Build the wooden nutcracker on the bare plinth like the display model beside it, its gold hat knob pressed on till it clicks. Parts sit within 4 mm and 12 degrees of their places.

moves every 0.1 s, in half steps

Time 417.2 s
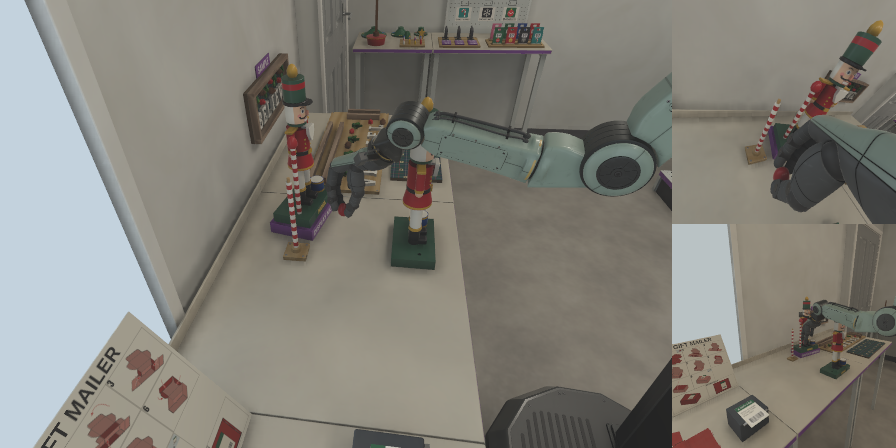C537 R499637450485598488440500580017t520537648i531572650m508575649r487552567e609585403

R425436546
R425438546t501512497i499493498m499494498
R429446541t501514496m499493497
R436454533499500503500t501515495i499492497
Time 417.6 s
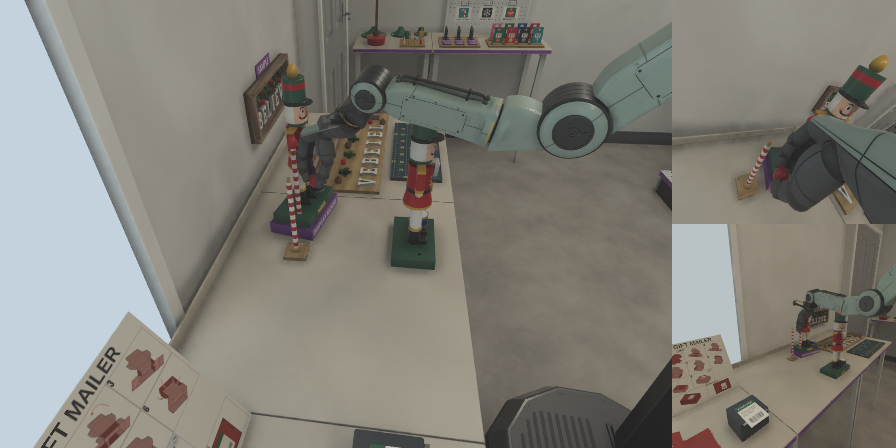C537 R483624460485598488440500580017t520538648i531572650m508575649r487552567e592571411

R452466524t501516495i499491497m500492497
R467478516
R483490507
hold
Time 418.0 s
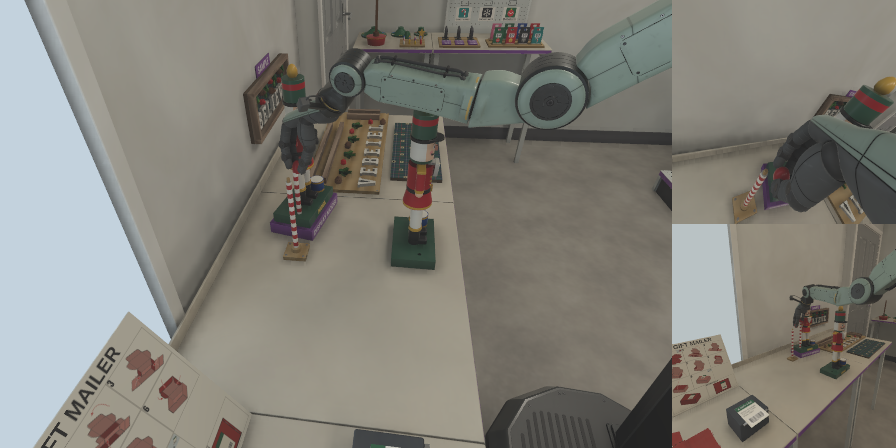C537 R475619464484598488440500580016t519538648i531571649m508575649r487552567e584562415

hold
hold
hold
hold
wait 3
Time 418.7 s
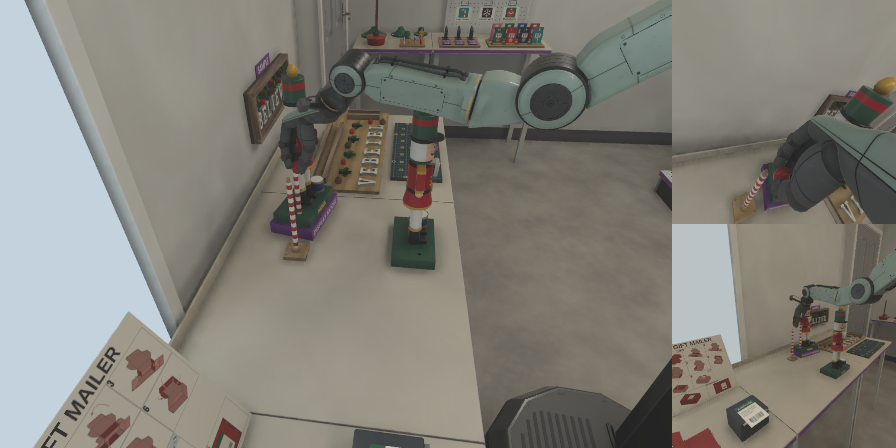C537 R475619464484598488440500580016t519538648i531571649m508575649r487552567e585563415

R491500496
R483500493
R476498490
R477502487
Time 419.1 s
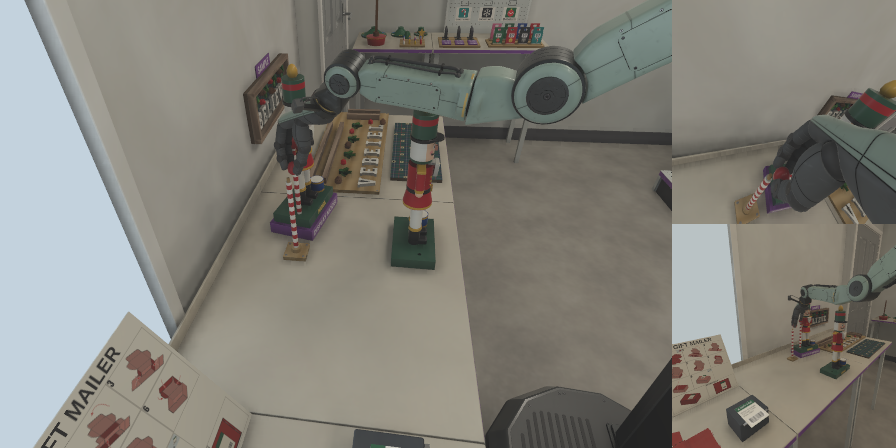C537 R471619462484598488440500580016t519538648i531571649m508575649r487552567e582560415

R484502491
R491506496
R497508499
R500510500499500503500
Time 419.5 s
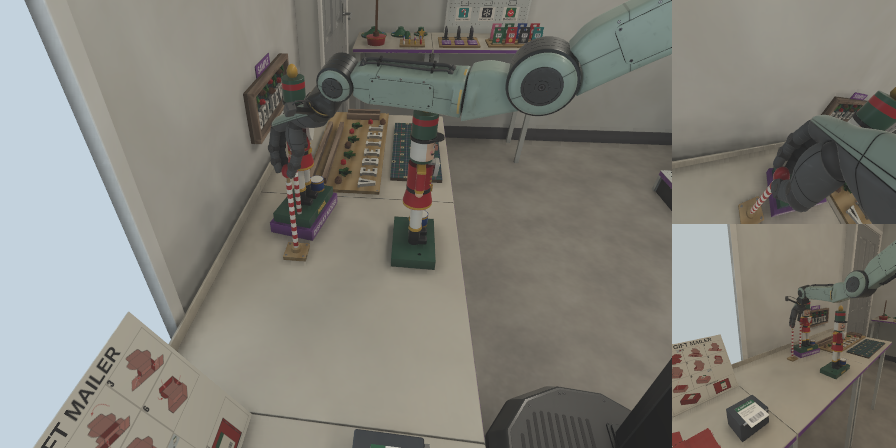C537 R469620461484598488440500580016t519538648i531571649m508575649r487552567e579557415

R500510500
R500508500
R500504500
hold
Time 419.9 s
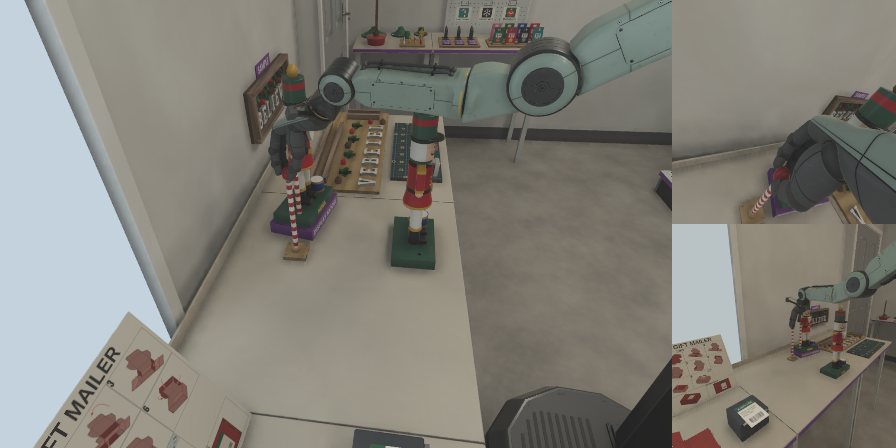C537 R469622461483598488440499580016t519538648i531571649m508575649r487552567e580557415

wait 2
R500502500t500511497i498494498m500493497
R500500500t500504499i499498499m500498499
R500498500t500499500i500501500m500501500
hold
R500496500i500501500m500501500
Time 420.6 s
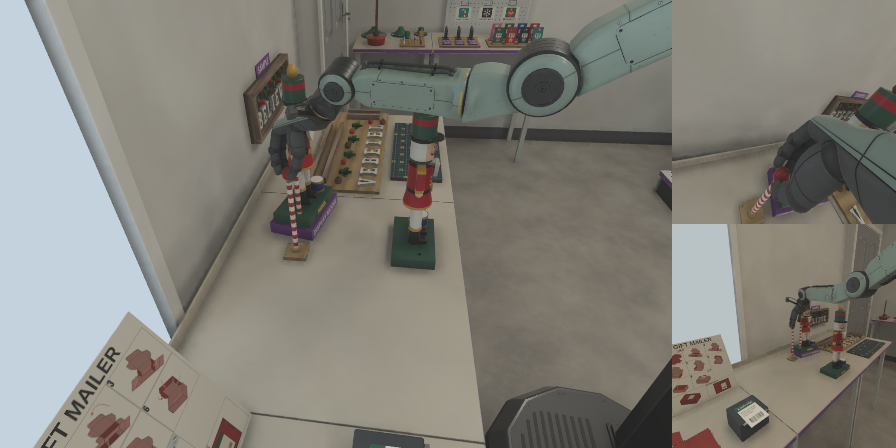C537 R469622461483598487440500580019t519536648i531573649m508576650r487552567e580557415

Rt500499500i500501500m500501500
R500496500i500502500m500502500
Rt500498500
Rt500499500r500499501
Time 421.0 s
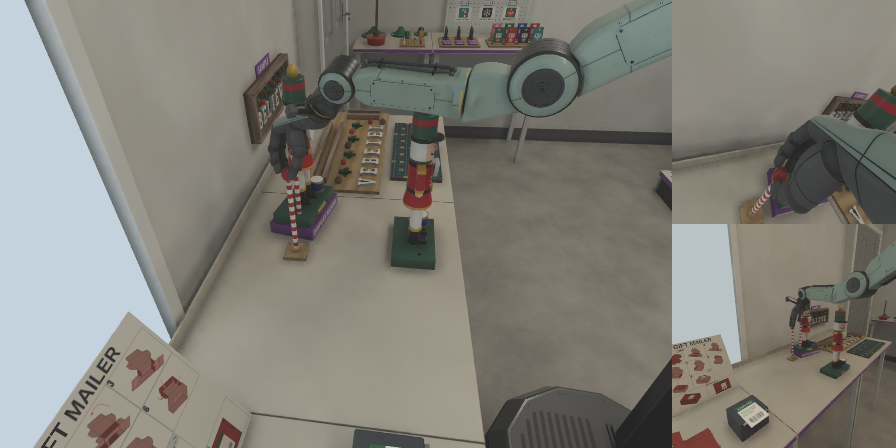C537 R469621461483598488440500580023t519535648i531575649m508578650r487552567e580557415

Ri500503500r500498505
Rr500496508
Rt500499500i499503500r500497508
Rt500502500i499497500m500497500r500499508
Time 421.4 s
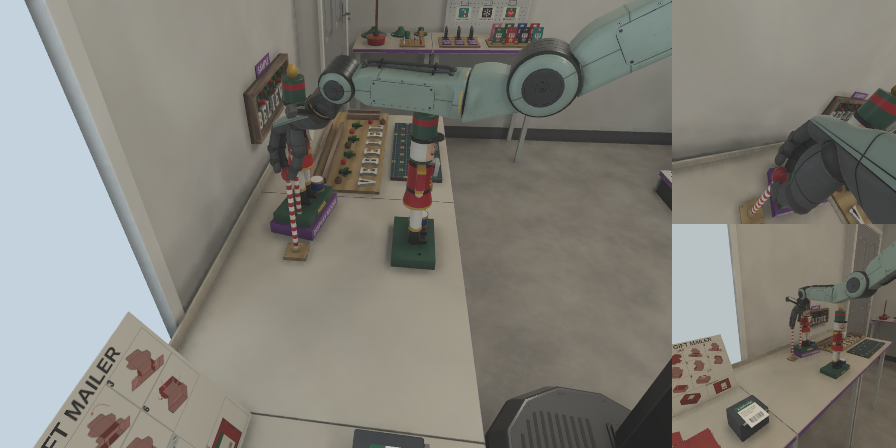C537 R469621461483598487440500580024t519535648i531578649m508579650r487548576e580557415

Rt500503500m500496500
Rm500496500
Rt500503500i500497500m500495500
Rt501502500i500500501m500499499
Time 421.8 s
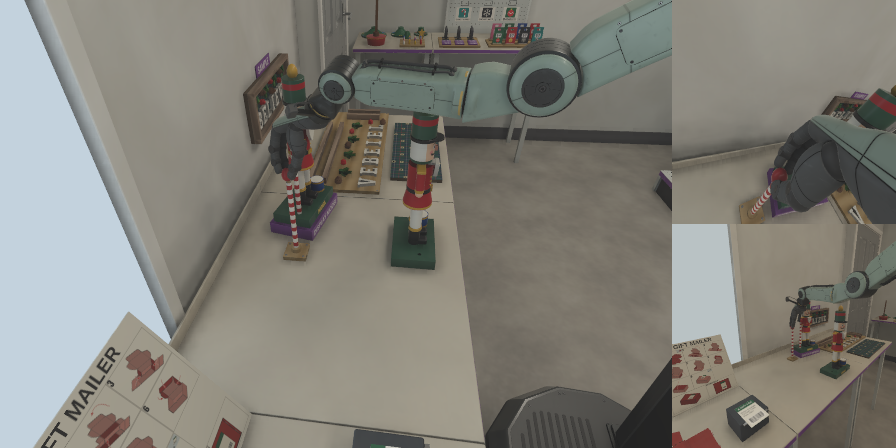C537 R469621461483598488440500580018t519537648i530573650m508574650r487548580e580557415

Rt501509498i500497499m500496498r500500497
Rt502516495i499494498m500493497r500500496
Rt501515495
R500502500t501514496i499493498m500491497r500500497
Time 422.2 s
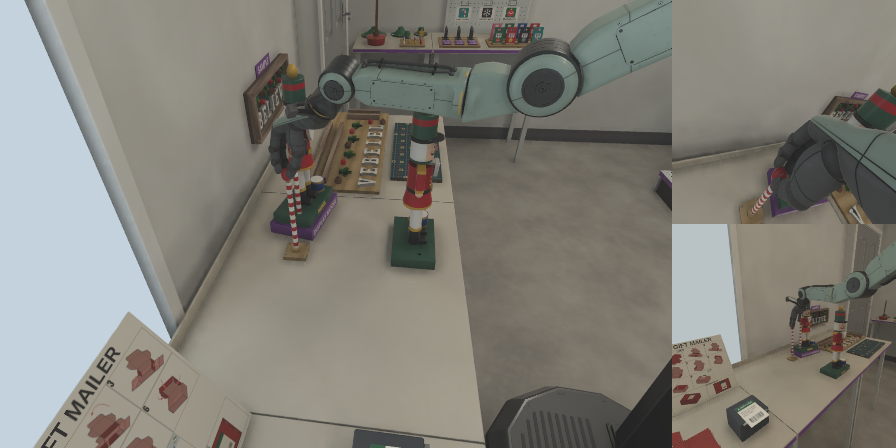C537 R469621461483598488440500580014t520541647i530573649m508574650r487548576e580557415

R500506500t500513496r500500497
R500510500r500500497
R499514498t500516495i499493498m499490496r500501497
R499516498t501519494i498492497m499489495r500501497
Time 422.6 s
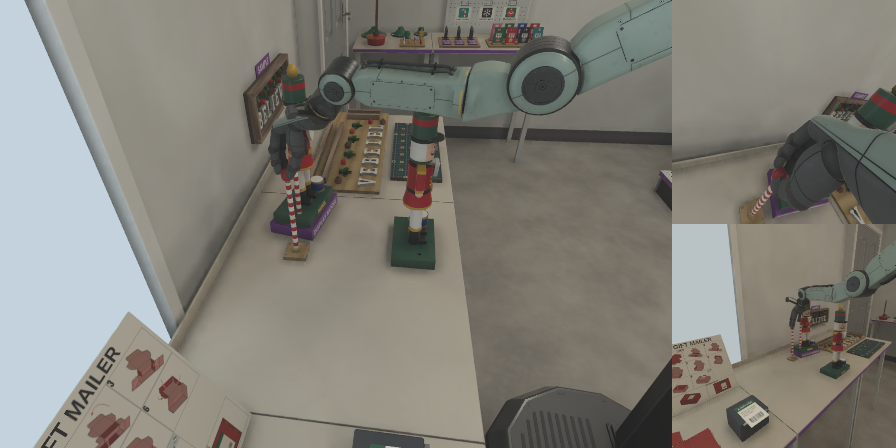C537 R468621461482598488440499580013t520540647i531572649m508574650r487549572e579556415

R502518499t501521493i498490497m499487495r500501497
R504520498r500501497
Ri499491497
Rr500501498
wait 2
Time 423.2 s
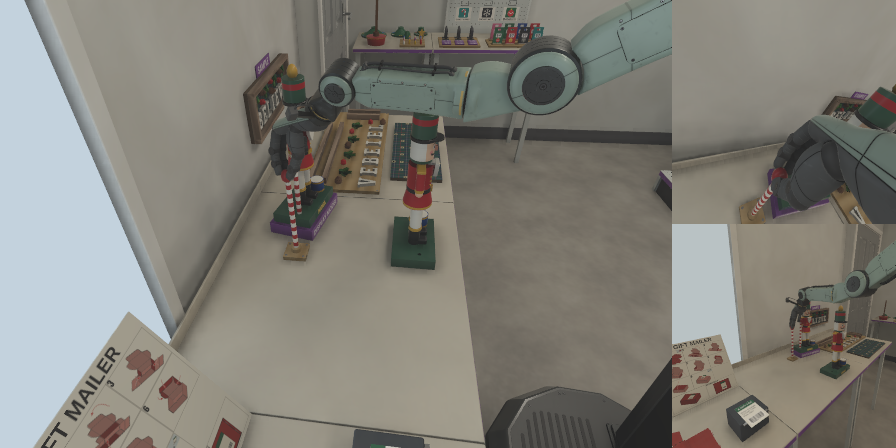C537 R468622461482598488440499580013t520540648i531571649m508574650r487551567e579556415

hold
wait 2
R502520499
R502522499
R502526499
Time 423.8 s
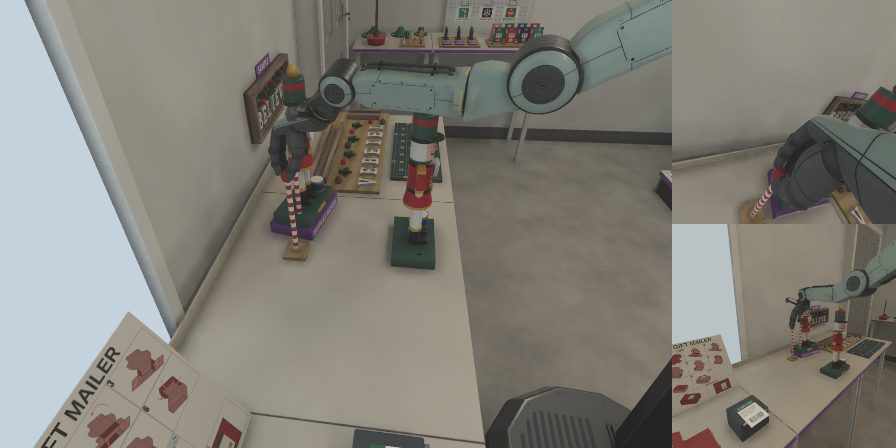C537 R468622461482598488440499580013t520540648i531571649m508574650r487551567e579556415

R504528498
hold
hold
hold
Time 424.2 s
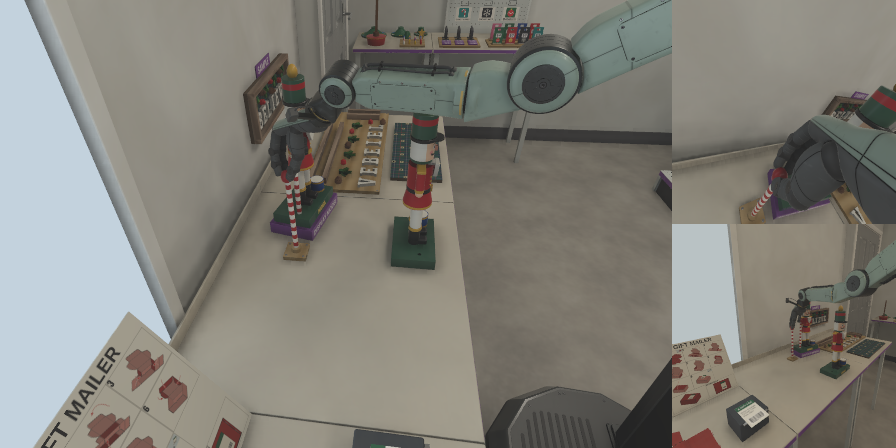C537 R468622461481598488440498580013t520540648i531571649m508574650r487551567e579556415

R504528498t500523491i498491496m499486493r500501500
R504530498t501524491i498490496
R504534498m499485493
R503534496t503524491i498489496m500486494
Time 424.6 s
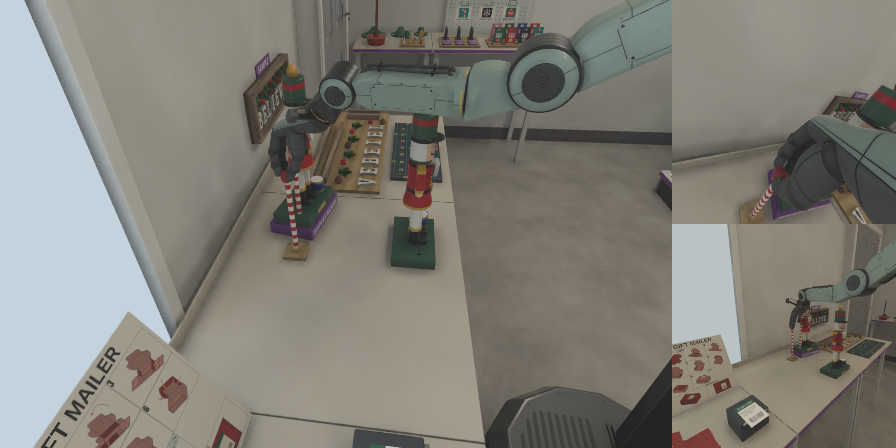C537 R468623462481597488440498580013t520541647i531571649m508574649r487552567e579555415

R505536497
hold
R505534497
hold
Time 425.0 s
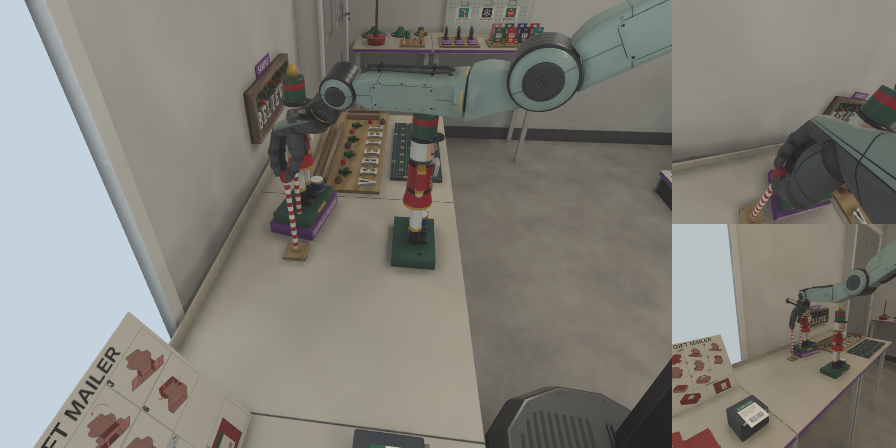C537 R468623462481597488440498580013t521541647i531572649m508575650r487552567e579555415

R505532497t501518494i498491498m499489496
R505516497t500506498i499497499m500496498
R505502497t500499500i500500499m500501500
R501500497i500501500
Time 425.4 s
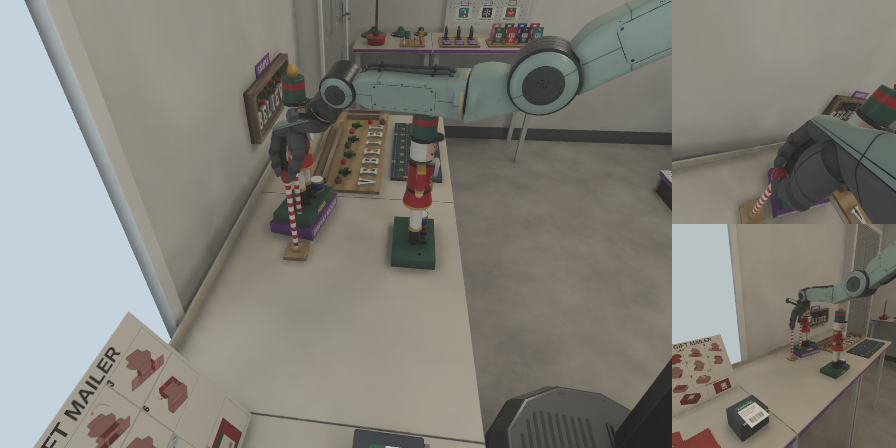C537 R469623461482598488440499580015t520540647i531572649m508575650r487552567e579557415

R502498499i500501500m500501500
R508488502t500499500i500501500m500501500
R511476508t500497500i500503500m500503500
R510470510t500496500i500504500m500505500r500499501
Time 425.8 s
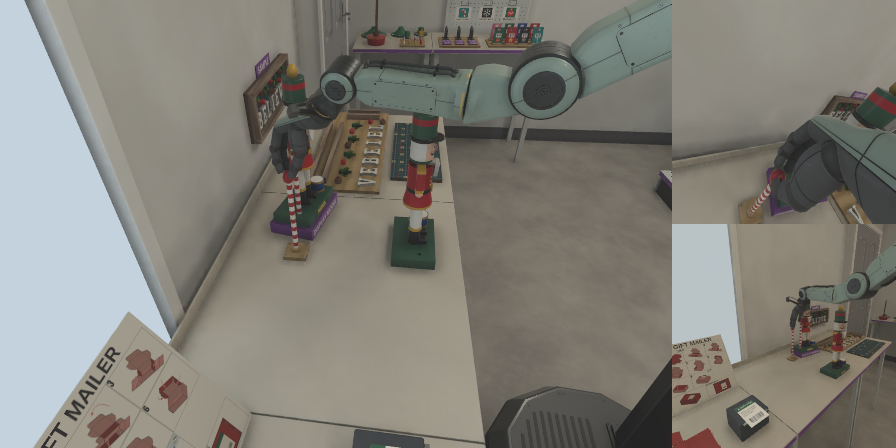C537 R470620462483598488440499580019t520538647i531574649m508577650r487552567e581558415

R509474509t500495501i500505501m500504500r500498506
R506486503t499496501
Rt499497501i500503501r500499507
Rr500499506
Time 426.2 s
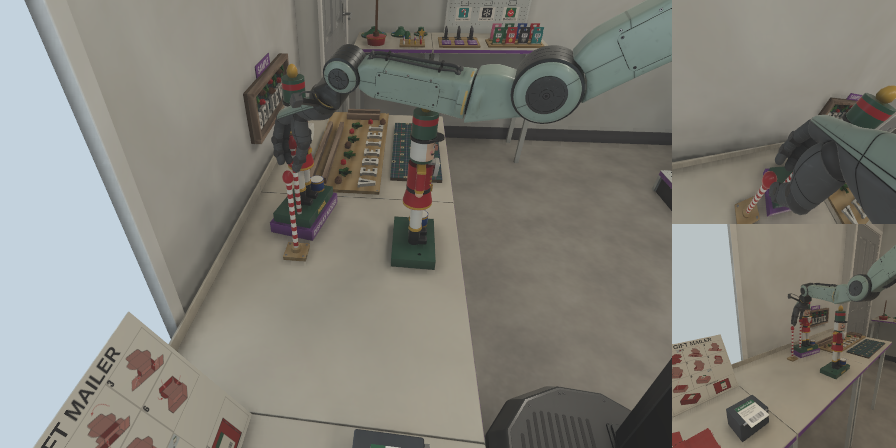C537 R471617463483598488440500580028t520533648i531580650m508581650r487550574e582560415

Rt500499500r500499505
Rr500499503
hold
Rt500497501i500504501m500498499
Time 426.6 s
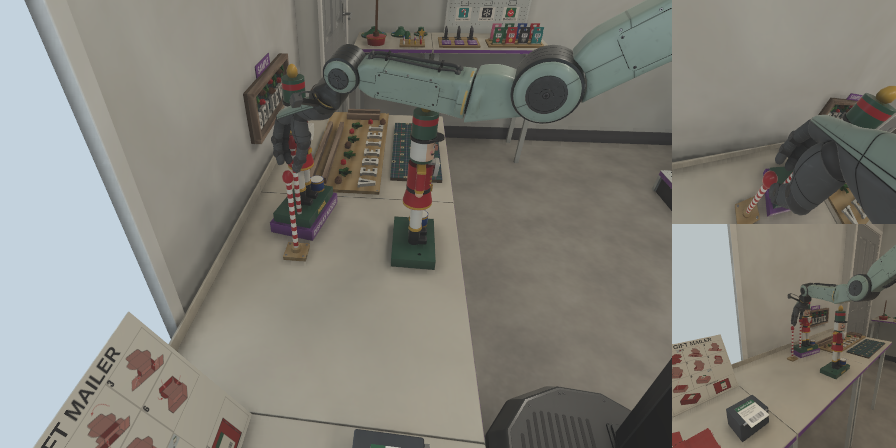C537 R471617463483598487440500580030t520532648i531580650m508581650r487548579e582560415

Rt500486503i498517503m498485489
Rt500471502i495530502m498477470
Rt500467499i491534498m500476451
Rt500470496i492526495m501488457
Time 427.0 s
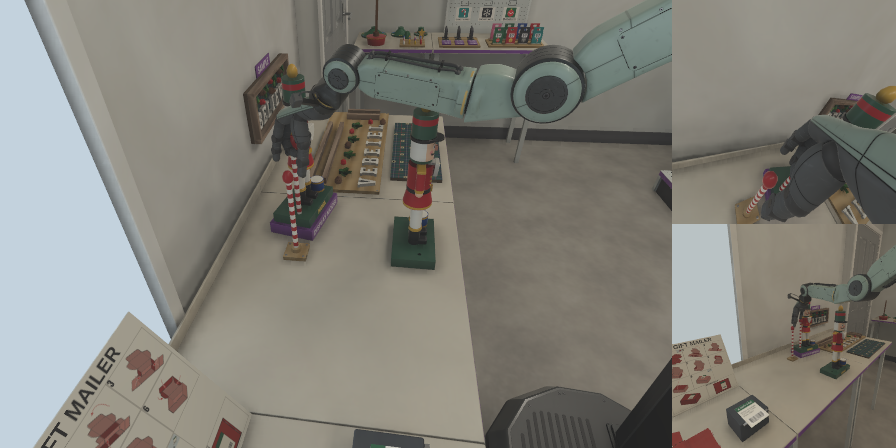C537 R471617463483598488440500580060t519505651i526612652m506555616r487548579e582560415

Ri494513496m501499479
Rm501499493
Rm500499496
Rm500499496
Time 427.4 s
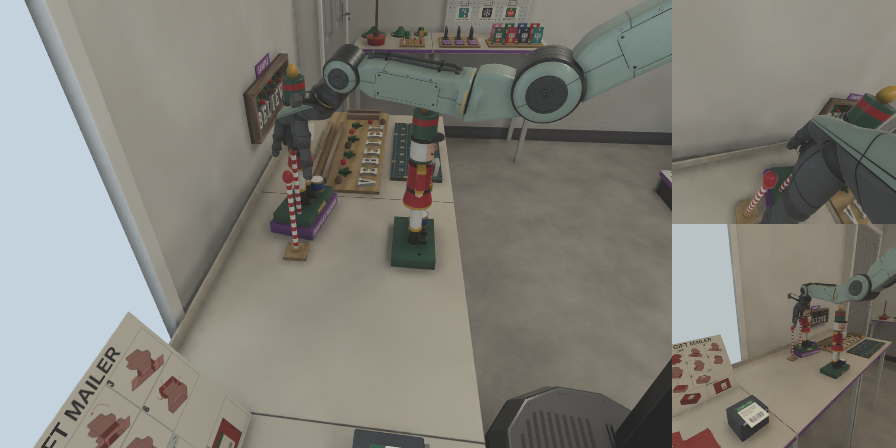C537 R471617463483598488440500580081t519487647i520623649m508552592r487548579e582560415

hold
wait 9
Rt500504501i500499500
R501498502498502501500t500508501i499496501
R504498503496504505500t500511501i499493500
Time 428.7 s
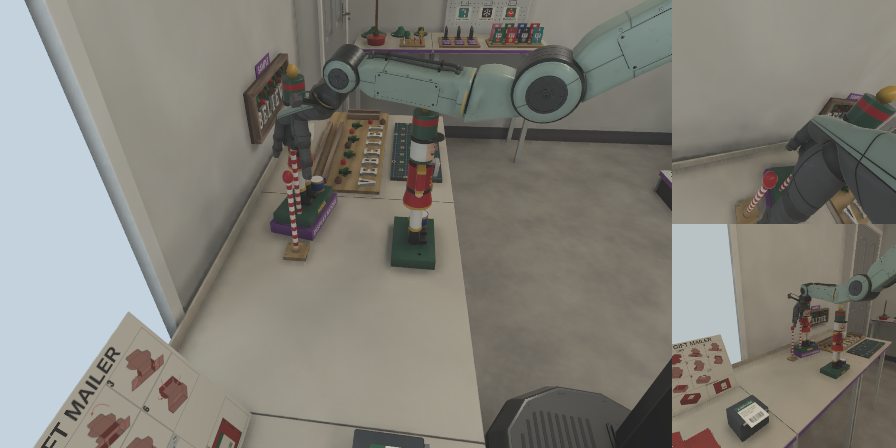C537 R471616463482598487440500580075t519491648i520618650m508552590r487548579e582560415

R509498504492508511500t500511500i500493499
R515500506490514515500t500510500i500492499
R523506504488518516500t500510500i500492500
R525512500489522517500t500510500i500491500
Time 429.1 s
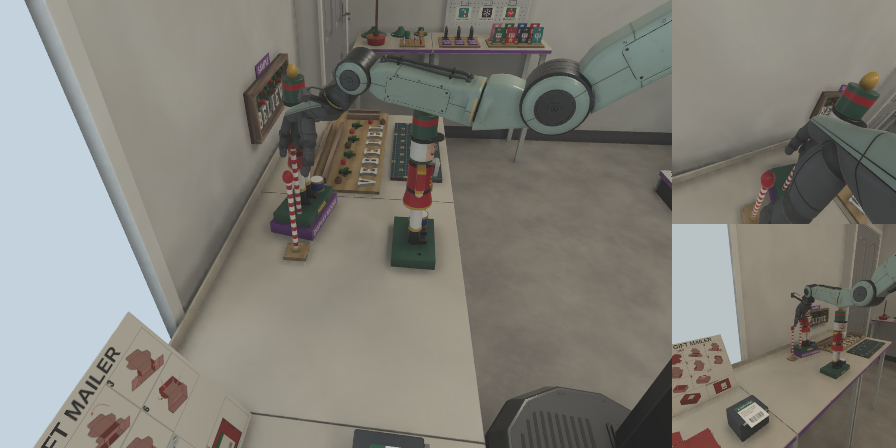C537 R474616464471594483448500586056t520505649i519608650m508552590r487548579e588566414

R519524497491524516500t500511500i500490500
R508534493491524516500t500511500i500490500
R498538496493522515500t500510500i500490500
R493536499494518515500t500509500i500490500
